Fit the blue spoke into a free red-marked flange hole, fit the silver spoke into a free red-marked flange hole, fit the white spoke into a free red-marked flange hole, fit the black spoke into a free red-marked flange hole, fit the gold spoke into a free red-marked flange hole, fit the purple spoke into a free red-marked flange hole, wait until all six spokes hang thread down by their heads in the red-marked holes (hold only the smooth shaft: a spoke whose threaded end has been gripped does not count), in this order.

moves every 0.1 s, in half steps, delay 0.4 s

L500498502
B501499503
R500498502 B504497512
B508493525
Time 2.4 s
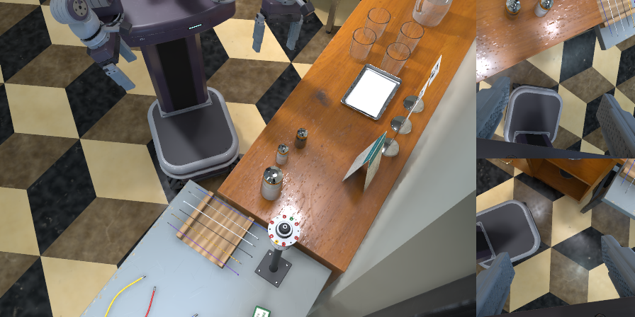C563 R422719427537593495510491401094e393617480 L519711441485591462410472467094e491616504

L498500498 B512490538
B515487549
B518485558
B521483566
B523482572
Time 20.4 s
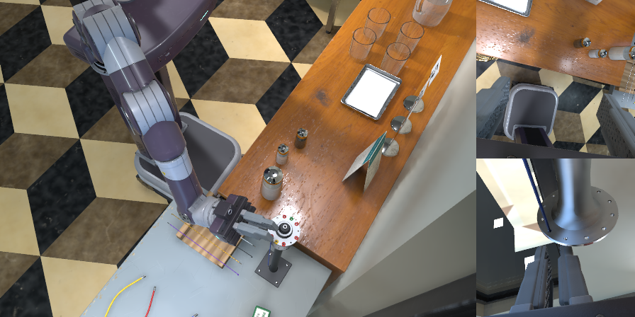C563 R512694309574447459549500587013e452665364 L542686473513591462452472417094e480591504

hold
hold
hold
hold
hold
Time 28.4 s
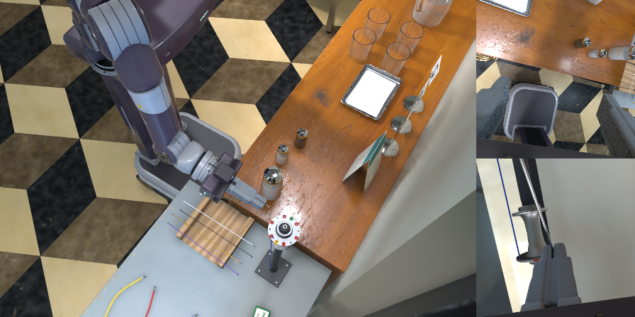C563 R509703327584523451550500587000e446627378 L542686473512592462452472417094e480591504

R510368492479494461500
R510374492481494463500
R509388494484496468500
R511398496486496471500
R513412497487496473500
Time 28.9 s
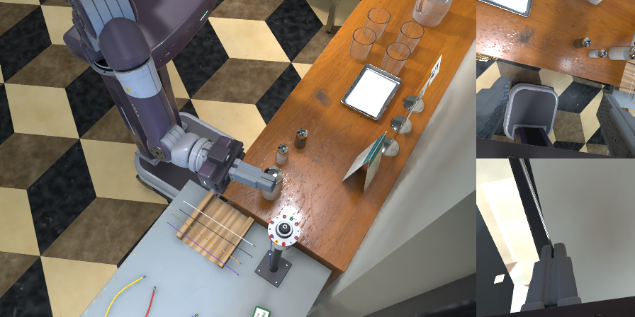C563 R512671324588489454546500589000e442619383 L542686473513591462452472417094e480591504

R513426495489496475500
R518452493490498480500
R520476494493498484500
R513500495496498491500
R504514499499500496500
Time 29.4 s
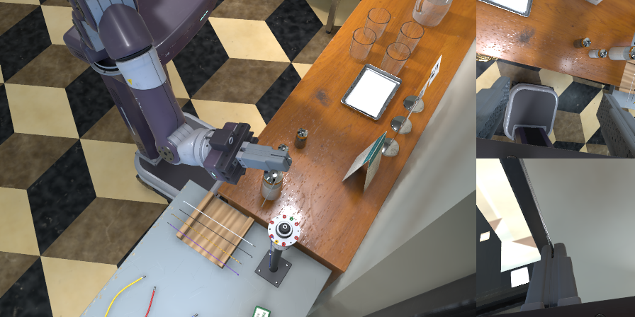C563 R516641321582457462542500591000e443617384 L542686473513591462452472417094e480591504

R498512502
hold
hold
hold
R500504500
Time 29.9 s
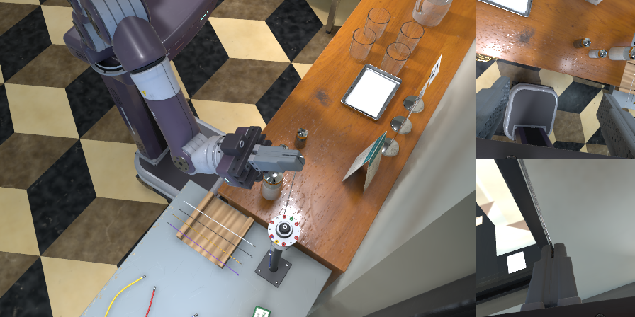C563 R519639319577447465541500591000e447621381 L542686473513592462452472417094e480591504

R502510500
R500510500
R498508502
R498508502
R498506502
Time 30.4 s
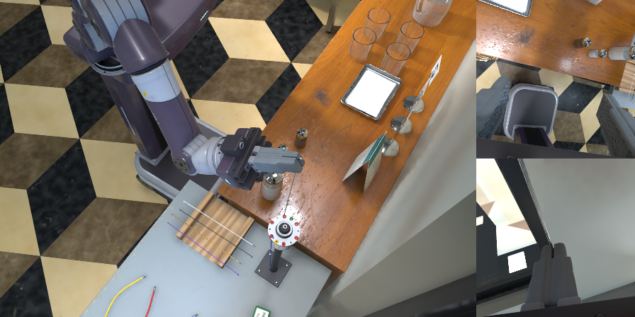C563 R520640319577447465541500591000e447622381 L542686473513591462452472417094e480591504

R498506502
R497506504
hold
R500500502
hold
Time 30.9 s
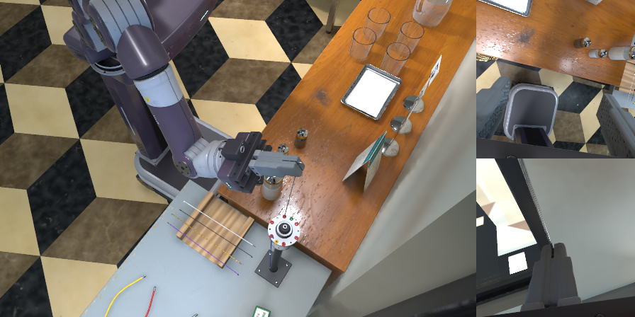C563 R520643319577447465541500591000e448624380 L542686473513591462452472417094e480591504

hold
R498516502
R498536502
R498552502
R498562502
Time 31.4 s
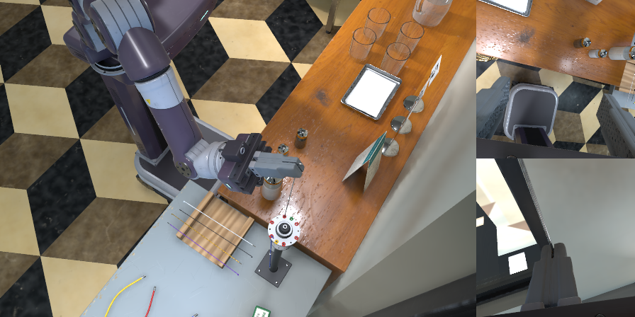C563 R520644319577447465541500591000e448624379 L542686473513591462452472417094e480591504

R498574502
R498582502
R498588502
R500590500
R500584500
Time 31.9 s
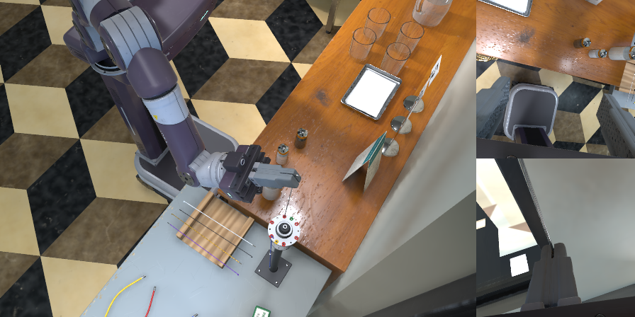C563 R520656319577447465541500591000e451631376 L542686473513591462452472417094e480591504

R498578502
R498566502
R498554502
R498544502
R498532500
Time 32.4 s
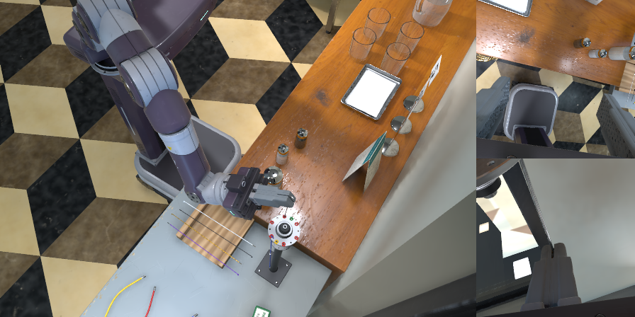C563 R520679319577447465541500591001e455649369 L542686473513591462452472417094e480591504

R498518500
R498504500500500500514
R498500500500500500512
hold
hold
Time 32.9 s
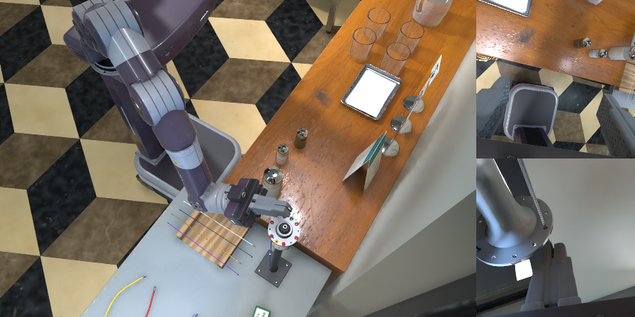C563 R520692319577447465541500591001e457662367 L542686473513591462452472417094e480591504

hold
hold
hold
hold
hold
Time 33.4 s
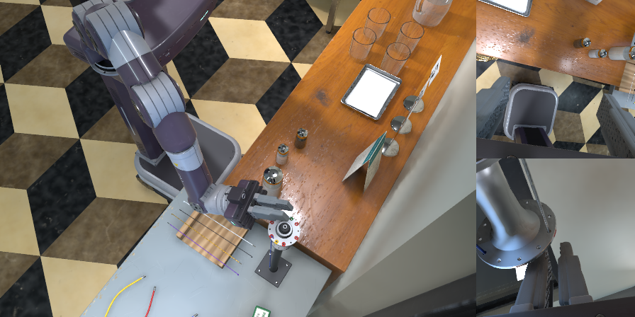C563 R520693319577447465541500591013e457663367 L542686473513592462452472417094e480591504

hold
hold
hold
hold
hold
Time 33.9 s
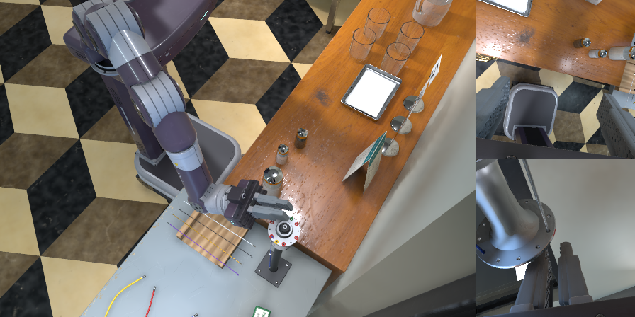C563 R520693319577447465541500591013e457663367 L542686473513591462452472417094e480591504

hold
hold
hold
hold
hold
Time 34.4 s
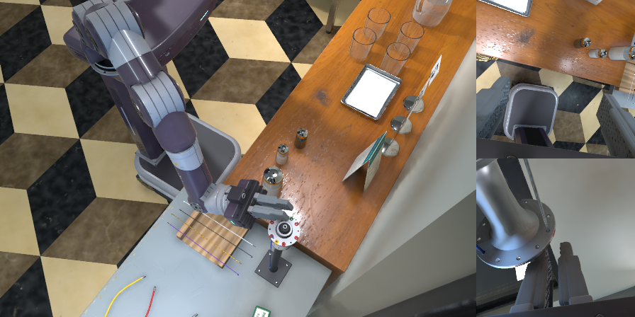C563 R520693319577447465541500591013e457663367 L542686473513591462452472417094e480591504

hold
hold
hold
hold
hold
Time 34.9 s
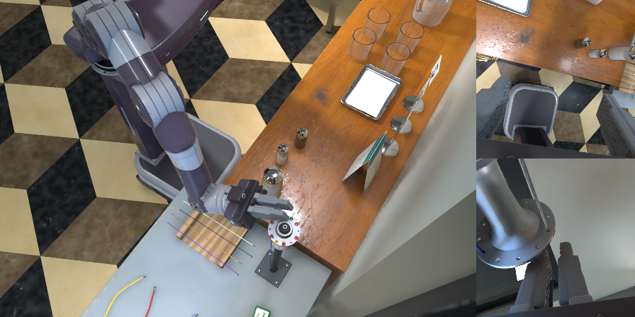C563 R520693319577447465541500591013e457663367 L542686473513591462452472417094e480591504

hold
hold
hold
hold
hold
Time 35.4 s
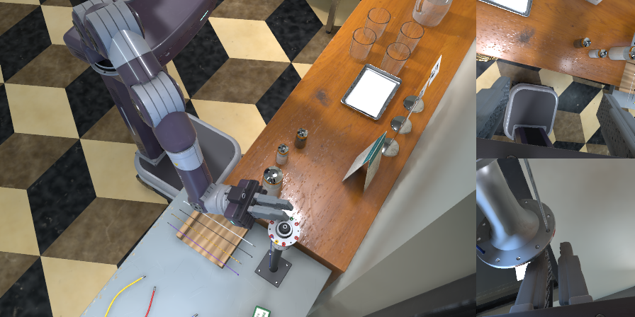C563 R520693319577447465541500591013e457663367 L542686473513591462452472417094e480591504

hold
hold
hold
hold
hold
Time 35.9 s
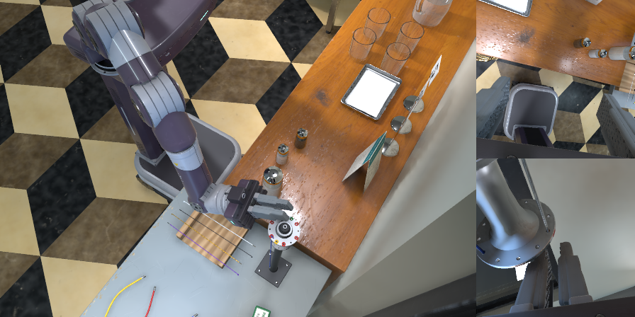C563 R520693319577447465541500591013e457663367 L542686473513591462452472417094e480591504

hold
hold
hold
R477500512500500502500
R455506521501500504500
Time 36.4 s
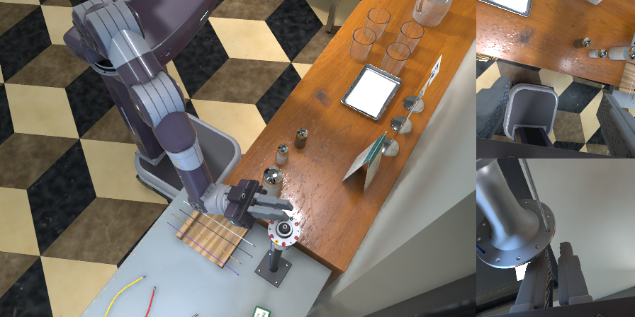C563 R520693319577447465541500591013e457663367 L542686473513591462452472417094e480591504

R441520527504502511500
R438534532507502518500
R434552534511504527500e461476490 Le502500502
R432568535516504534500
R428584541520504541500
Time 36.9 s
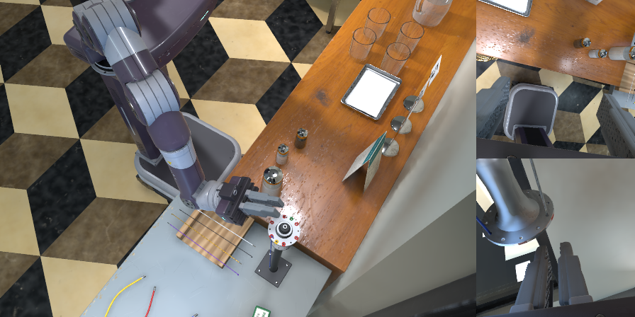C563 R514694322579449464541500591013e454661367 L542686473512592462452472417094e480591504

R428596544523506548500
R427602546525506550500
R425606548525506548500
R425606550525506548500
R424606552527506548500
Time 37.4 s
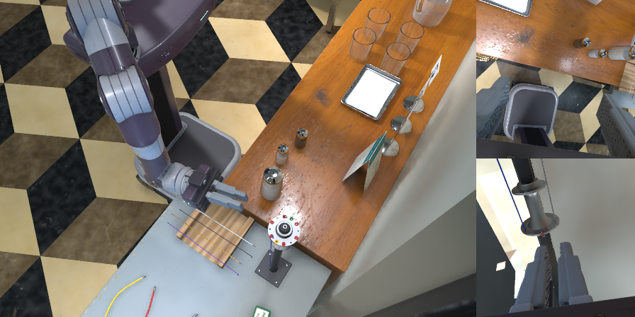C563 R496712331587480456545500589013e443655365 L542686473512592462452472417094e480591504

R422604553527506546500
R421604555526506544500
R421600555525506540500
R426594552523506537500
R433586548520504533500
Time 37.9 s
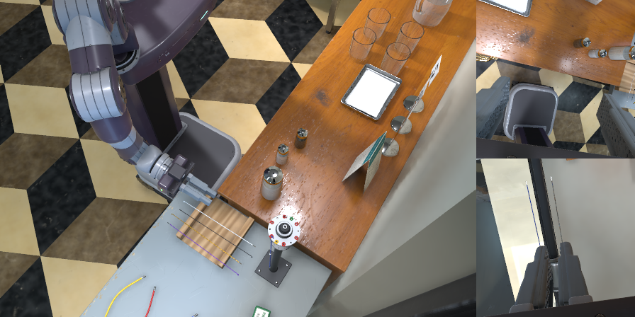C563 R476740344583529452550500586013e431654364 L542686473513591462452472417094e480591504

R440578543517504526500
R450566537512502521500
R457558530509502516500
R467548522506502511500
R478538516505502507500
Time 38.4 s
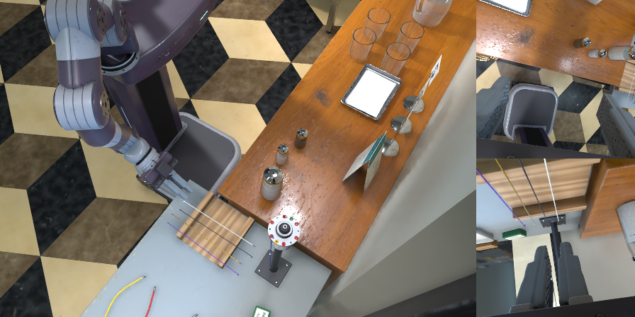C563 R458764357566561458554500584013e421661362 L542686473513591462452472417094e480591504

R488520510
R495506503
hold
hold
hold
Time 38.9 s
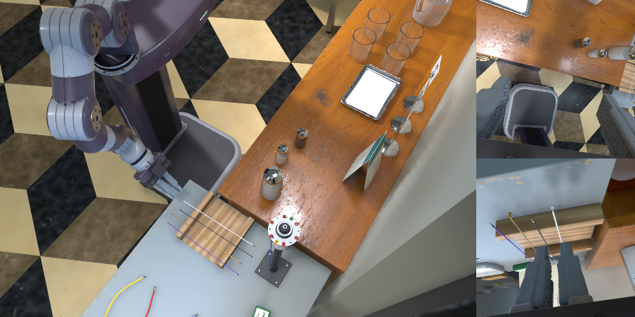C563 R449778363559570461555500584013e414671362 L542686473513591462452472417094e480591504

hold
hold
R500498500
hold
hold
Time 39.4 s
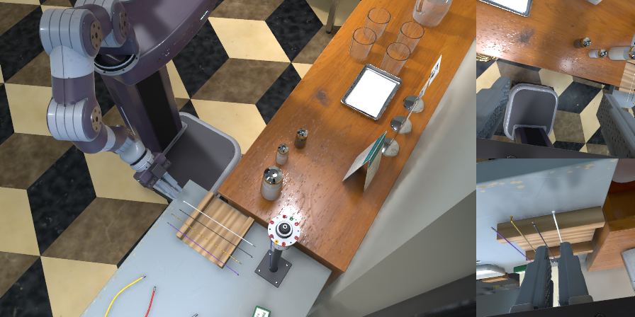C563 R449778363559571461555500583013e413672362 L542686473513591462452472417094e480591504

hold
R504518499
R511538498
R518542491
R523538488
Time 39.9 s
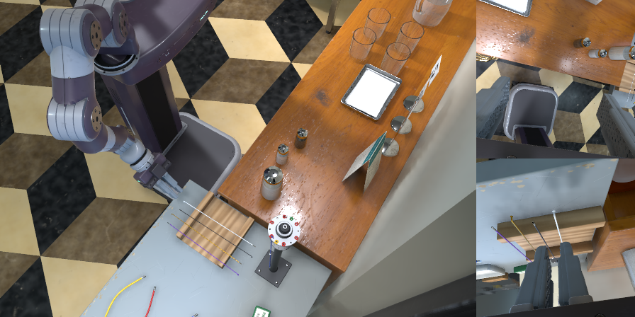C563 R449778363559571461555500583013e413672362 L542686473513591462452472417094e480591504

R523532488
R520524490
R516518491500500500500
R511512494
R507506495
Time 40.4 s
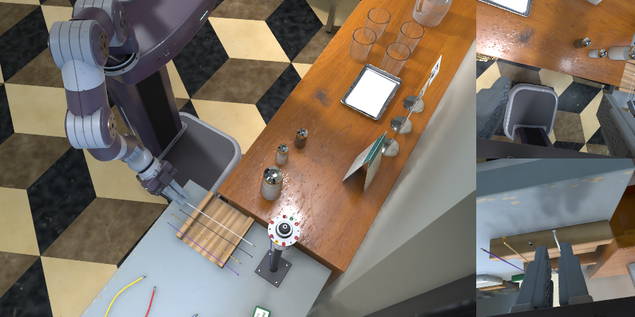C563 R453788361559571461555500583013e419680362 L542686473513591462452472417094e480591504

hold
hold
R498498502500500500488
hold
R500498502
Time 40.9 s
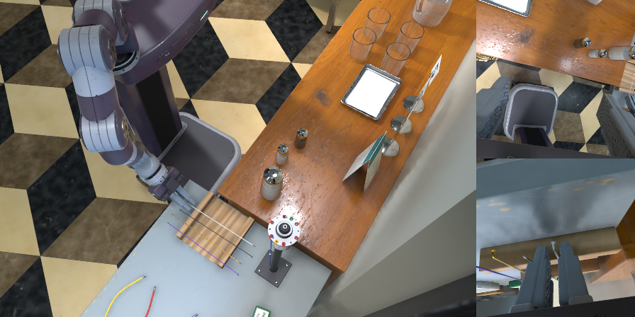C563 R457792359559571461555500583013e425684363 L542686473513591462452472417094e480591504

hold
R500494502
R497480504
R493462505
R486450509
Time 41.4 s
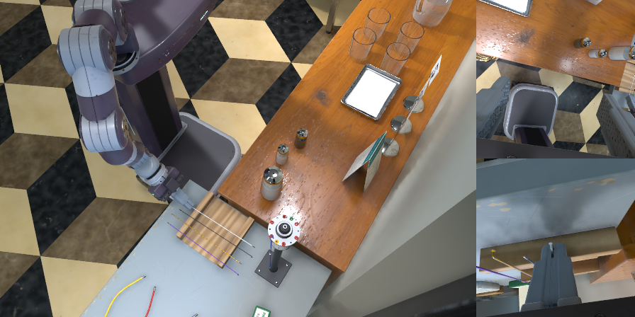C563 R457792359559571461555500583001e425684363 L542686473513591462452472417094e480591504

R483450513
R488468510
hold
R500498502
hold
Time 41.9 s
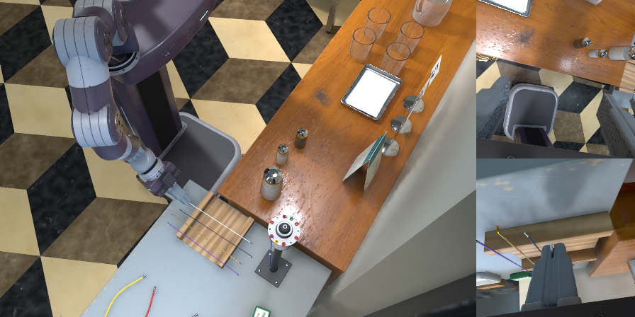C563 R455783360559571461555500583001e423677362 L542686473513592462452472417094e480591504

R500494502498498500500
R500476500493490505500
R502456498486482509500
R509440496482476511500
R514428493479472512500
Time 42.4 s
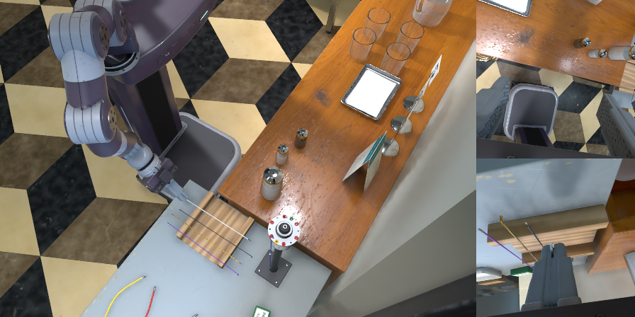C563 R454781361559571461555500584001e421674362 L542686473513592462452472417094e480591504

R519418488476468516500
R526410483472466517500
R533402476470462516500
R539396471468458518500
R541390468465456519500
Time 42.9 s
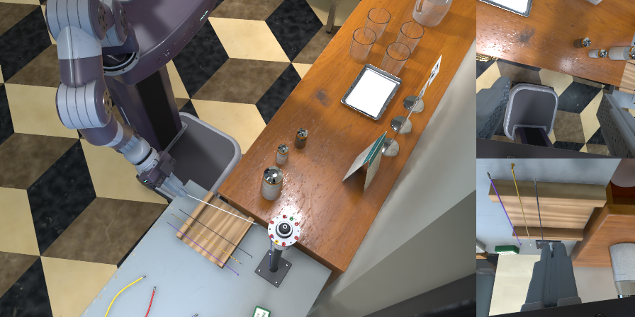C563 R456767359560571462537517591001e422661363 L542686473513592462452472417094e480591504

R543390468466456518500
R546390464466456518500
R548390463465454519500
R548390463465454519500
R548392463466456518500
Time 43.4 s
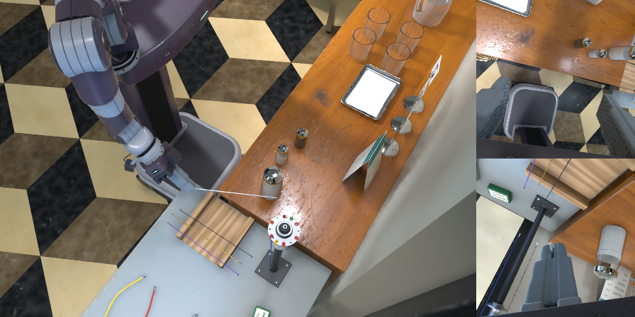C563 R465740352561571464498547588001e429633373 L542686473513592462452472417094e480591504

R546394462466458516500
R547394461466456516500
R549394461466456518500
R548396463466458518500
R548396465464456515500
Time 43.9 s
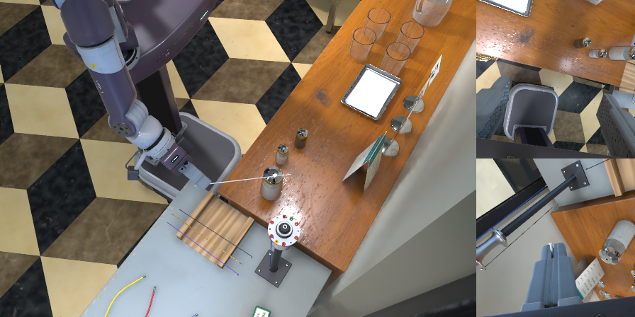C563 R478712342562571467456567560001e430610389 L542686473513591462452472417094e480591504

R546398464464456515500
R546402464464456515500
R544404464464456515500
R543406468464458515500
R545408468464458515500
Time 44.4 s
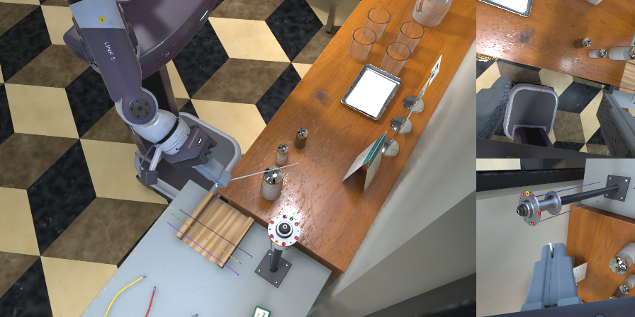C563 R491685331564571470430570514001e430599397 L542686473513591462452472417094e480591504

R545410468464456515500
R545414470465456513500
R543418470463458513500
R543422470463458513500
R542430474465458511500
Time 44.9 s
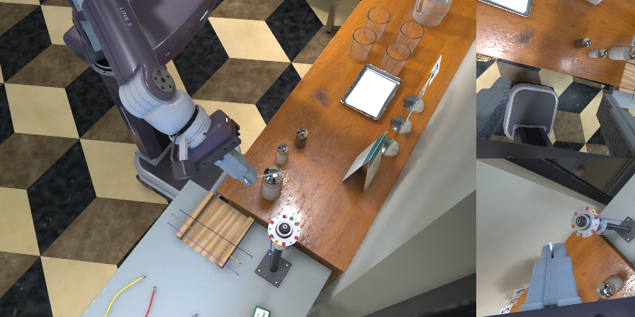C563 R503660322564571472424554464001e433598397 L542686473513591462452472417094e480591504

R540440475467460510500
R535454479470464508500
R532466482472468507500
R529480486476472505500
R527494489478476506500
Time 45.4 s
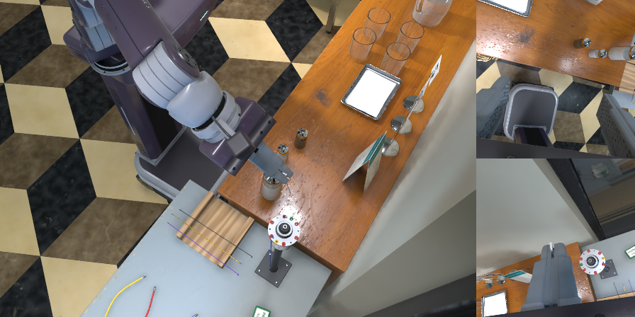C563 R515640314565572475441527423001e440604388 L542686473513591462452472417094e480591504

R522514492483482505500
R515528495489486502500
R506532499
R500528502498498500500
R497514504
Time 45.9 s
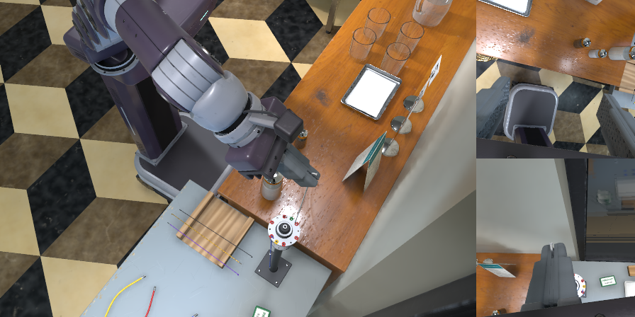C563 R523635309566571476463503407001e448614378 L542686473513591462452472417094e480591504

hold
hold
hold
hold
hold
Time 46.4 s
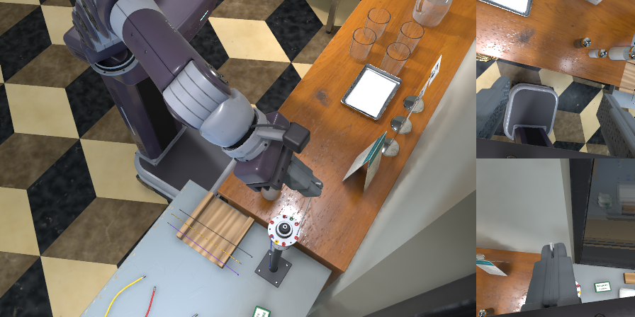C563 R524641308567571477467500406001e448614379 L542686473513591462452472417094e480591504

R497498504
hold
R497498504
hold
hold
